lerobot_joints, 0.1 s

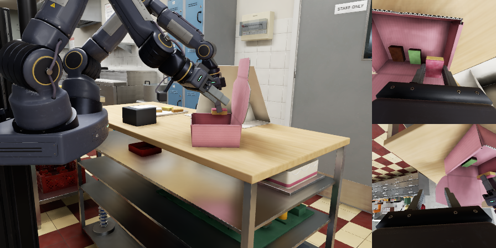R joints -55 47 -66 124 -48 -40 48, 536 -130 1011, 77 27 -58, -33 94 0, 53. L joints -13 45 -9 86 -22 41 17, 585 153 942, 23 -1 -97, 8 100 1, 41. Torso joints 549. Base. Camera 400 -917 1103, 5 98 -20, 100 -5 1
{"right_j1.pos": -55.4, "right_j2.pos": 46.7, "right_j3.pos": -65.6, "right_j4.pos": 124.2, "right_j5.pos": -48.0, "right_j6.pos": -39.5, "right_j7.pos": 47.7, "right_grip.pos": 48, "left_j1.pos": -13.5, "left_j2.pos": 44.6, "left_j3.pos": -8.9, "left_j4.pos": 85.8, "left_j5.pos": -22.3, "left_j6.pos": 40.6, "left_j7.pos": 16.7, "left_grip.pos": 38, "t1.pos": 549.3, "forward.pos": 0.0, "left.pos": 0.0, "turn_left.pos": 0.0}

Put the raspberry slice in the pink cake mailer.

{"right_j1.pos": -55.4, "right_j2.pos": 46.6, "right_j3.pos": -65.6, "right_j4.pos": 124.3, "right_j5.pos": -48.0, "right_j6.pos": -39.6, "right_j7.pos": 47.7, "right_grip.pos": 48, "left_j1.pos": -12.3, "left_j2.pos": 52.3, "left_j3.pos": -9.3, "left_j4.pos": 82.6, "left_j5.pos": -22.6, "left_j6.pos": 35.6, "left_j7.pos": 17.6, "left_grip.pos": 35, "t1.pos": 549.3, "forward.pos": 0.0, "left.pos": 0.0, "turn_left.pos": 0.0}
